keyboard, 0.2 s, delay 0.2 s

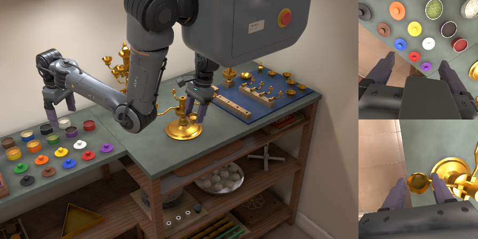R 26 758 1152, -24 96 -13, -62 -5 79, 53. L -436 728 1134, 0 100 0, 36 0 93, 94. Base. Camera 898, -2 56 83, 100 3 0

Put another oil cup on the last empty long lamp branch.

R> d26 r7 w19 e3 l1
